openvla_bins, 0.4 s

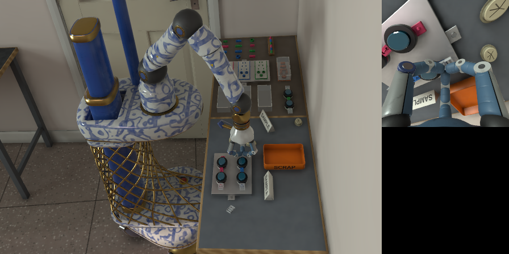R 198 104 1717, 10 74 67, 90 -36 26, 3, tips 0 -10 132, 8 5 132, -8 5 132. Base. Camera 2035, -11 -74 -67

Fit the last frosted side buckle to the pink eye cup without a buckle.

121 132 99 125 113 114 53 128 121 128 134 131 128 122 132 128 128 128 128
